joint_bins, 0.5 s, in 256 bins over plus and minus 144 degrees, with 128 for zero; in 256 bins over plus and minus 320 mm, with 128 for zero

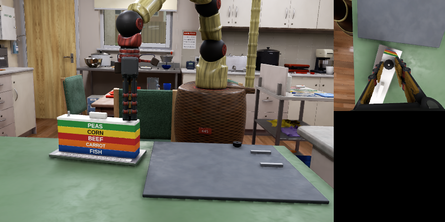R joints 17 24 36 66 1 54 50, 673 -198 158, 1 1 -100, 93 38 1, 36. Torso joints 257. Base. Camera 1574 144 363, -95 -23 -20, -24 97 3

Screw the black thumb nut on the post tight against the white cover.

128 128 128 128 128 128 74 70 128 128 128 128
